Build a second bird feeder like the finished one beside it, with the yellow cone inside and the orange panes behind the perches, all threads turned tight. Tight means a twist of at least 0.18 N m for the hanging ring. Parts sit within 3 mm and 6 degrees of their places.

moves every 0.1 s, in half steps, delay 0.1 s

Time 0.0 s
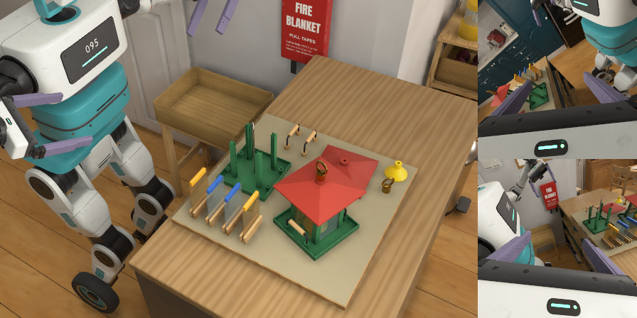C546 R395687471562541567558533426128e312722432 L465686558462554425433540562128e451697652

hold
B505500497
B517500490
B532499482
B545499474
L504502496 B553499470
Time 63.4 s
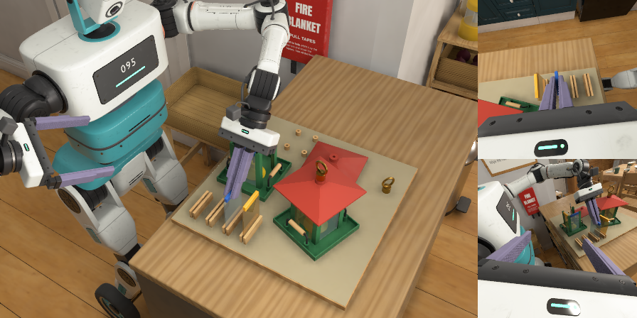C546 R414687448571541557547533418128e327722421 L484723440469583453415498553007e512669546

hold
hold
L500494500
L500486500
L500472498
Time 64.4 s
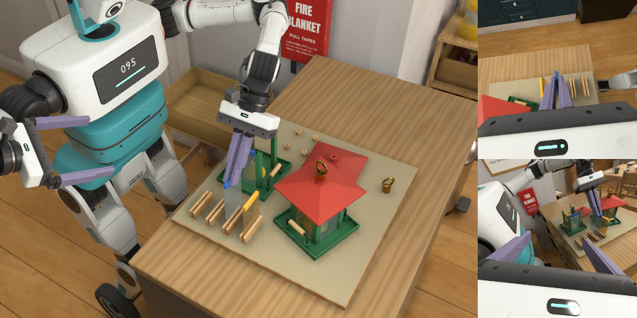C546 R414687448571541557547533418128e327722421 L484709441471583452413498549007e511661547

L510444517500474500500
L512444523500468500500
L515446527500466500500
L515448529502466500500
L515450533502466500500
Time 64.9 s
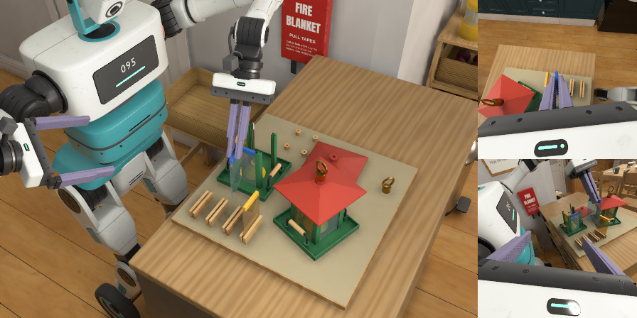C546 R414687448571541557547533418128e327722421 L488695446485583446403499525007e510652555

L516450535500466500500
L518452536500464498500
L518456540500464500500
L516458543502464500500e478460536
L517458545502466500500e475460535
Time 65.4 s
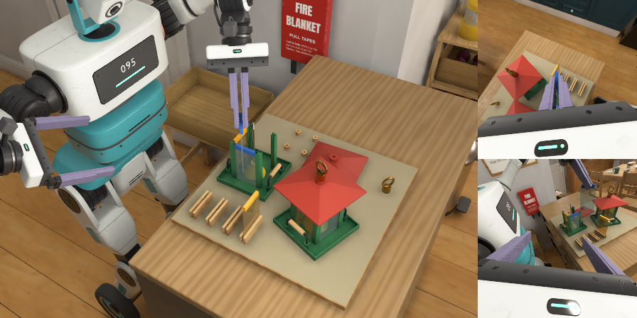C546 R414687448571541557547533418128e327722421 L493681457506583445401499488007e505639567

L517460547500466500500
L519464548500464498500
L521470552502464498500
L520476556502464500500
L520486558500466500500
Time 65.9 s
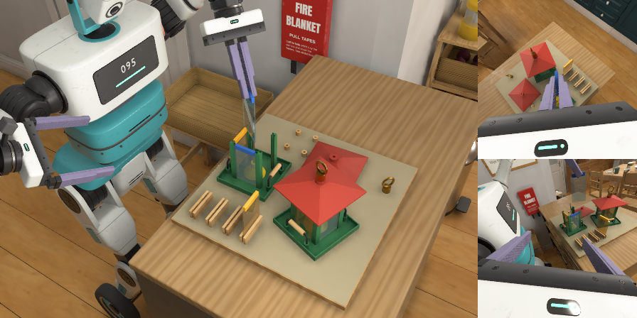C546 R414687448571541557547533418128e327722421 L498672471524583450410500456007e499631577

L520494558500466500500
L520508556502464500500
L517522553502464500500
L517536547500466500500e488492519
L514546541500466500500
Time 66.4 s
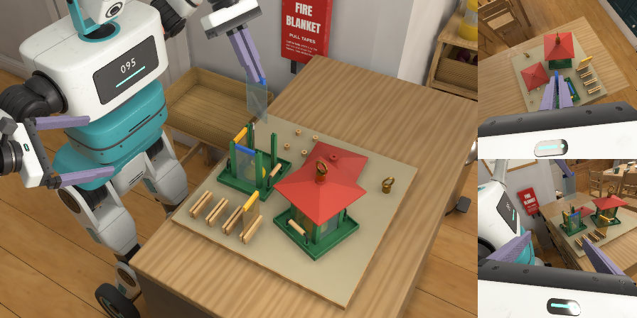C546 R414687448571541557547533418128e327722421 L503676486539583460429500429007e496630585

L511546531502468500500
L508546523502472500500
L505538514500480500500
L501528508500490500500
L500518504500496500500
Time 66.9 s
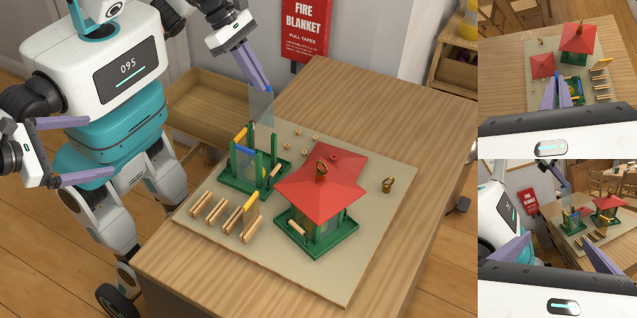C546 R414687448571541557547533418128e327722421 L505687492547583470446500416007e496629584

L500510500
L500504500
hold
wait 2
L500502500
L500504500
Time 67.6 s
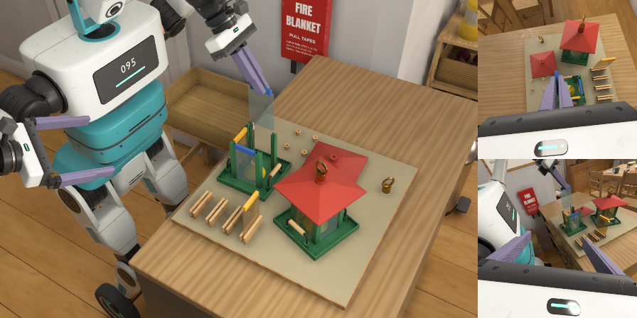C546 R414687448571541557547533418128e327722421 L505688492547583470447500415007e496629583

L498506500500498500500
L498510500
L500514498
L500518500
L500526500
